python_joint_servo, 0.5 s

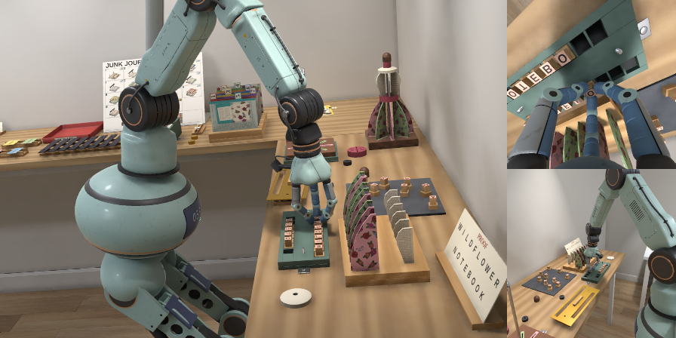R joints 30 28 109 13 34 -73, 396 -232 41, 5 2 -100, 84 54 5, 11, tips 0 -14 147, 11 6 147, -12 8 147. Torso joints 228. Base. Camera 525 -1549 604, -18 93 -31, 98 16 -11
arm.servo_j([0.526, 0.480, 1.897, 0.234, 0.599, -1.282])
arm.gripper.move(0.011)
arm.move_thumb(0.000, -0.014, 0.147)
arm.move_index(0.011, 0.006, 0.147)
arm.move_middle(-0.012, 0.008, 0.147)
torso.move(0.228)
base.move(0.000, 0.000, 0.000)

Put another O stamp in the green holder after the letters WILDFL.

arm.gripper.move(0.030)
arm.move_thumb(0.000, -0.023, 0.146)
arm.move_index(0.017, 0.010, 0.147)
arm.move_middle(-0.019, 0.011, 0.147)
